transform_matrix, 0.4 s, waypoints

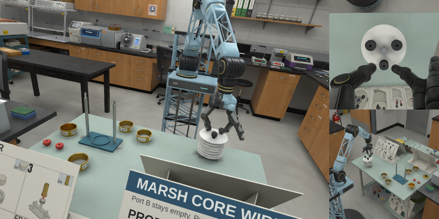R 709 237 185, 2 1 -100, 9 100 1, 36, tips 0 -31 176, 30 112 168, 0 28 178, -30 111 168. Base. Camera 1526 151 619, -89 -17 -43, -24 96 11
matrix: -0.996 0.086 0.015 0.709 0.086 0.996 0.008 0.237 -0.015 0.009 -1.000 0.185; gripper: 0.036; thumb: 0.000 -0.031 0.176; index: 0.030 0.112 0.168; middle: 0.000 0.028 0.178; ring: -0.030 0.111 0.168
base: 0.000 0.000 0.000

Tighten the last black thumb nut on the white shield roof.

matrix: -0.989 0.082 0.122 0.651 0.088 0.995 0.047 0.224 -0.118 0.057 -0.991 0.250; gripper: 0.068; thumb: 0.000 -0.048 0.176; index: 0.030 0.119 0.162; middle: 0.000 0.045 0.178; ring: -0.030 0.124 0.157
base: 0.000 0.000 -0.001
